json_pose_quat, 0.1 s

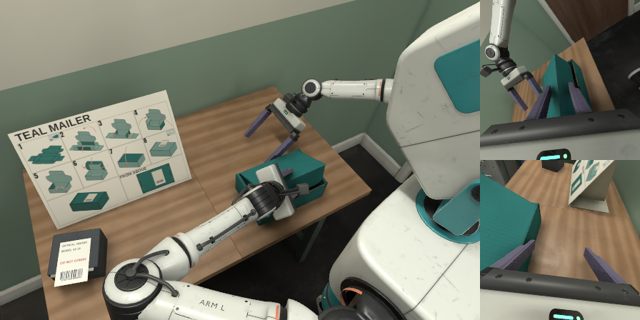R 592 -119 60, 13 69 -71, 98 -19 0, 128. L 390 -63 139, 23 -77 -60, -84 16 -52, 45. Base. Camera 93 413 890, 46 -42 -78, -63 -77 4
{"right": {"position": [0.592, -0.119, 0.060], "rotation": [0.244, -0.712, -0.589, -0.295], "gripper": 0.128}, "left": {"position": [0.390, -0.063, 0.139], "rotation": [0.127, 0.486, -0.751, 0.428], "gripper": 0.045}, "base": [0.000, 0.000, 0.000]}

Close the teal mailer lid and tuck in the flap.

{"left": {"position": [0.388, -0.061, 0.121], "rotation": [0.104, 0.476, -0.752, 0.444]}, "base": [0.000, 0.000, 0.001]}
